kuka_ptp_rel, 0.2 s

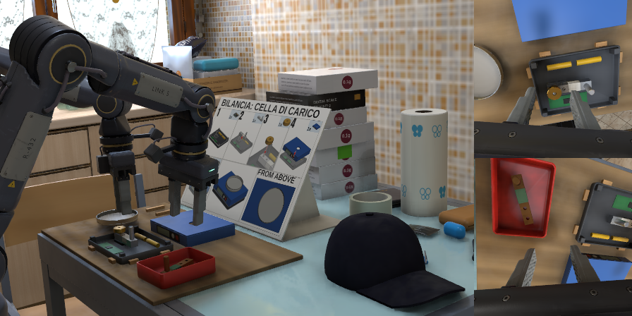R joints -11 26 -1 88 -9 67 -4, 488 -150 104, 0 19 -98, -29 94 18, 48. L joints -9 33 24 92 -29 70 -150, 449 47 88, -1 -6 -100, -25 -97 6, 48. Torso joints 380. Base. Camera -140 -1242 465, 56 81 -20, 82 -58 -5

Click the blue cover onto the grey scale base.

R: PTP_REL {A1 1.37, A2 5.75, A3 1.02, A4 -7.39, A5 6.14, A6 0.42, A7 3.09}
L: PTP_REL {A1 -0.45, A2 -0.21, A3 -3.32, A4 -1.71, A5 3.52, A6 -1.74, A7 14.84}
L: GRIP(48.1)
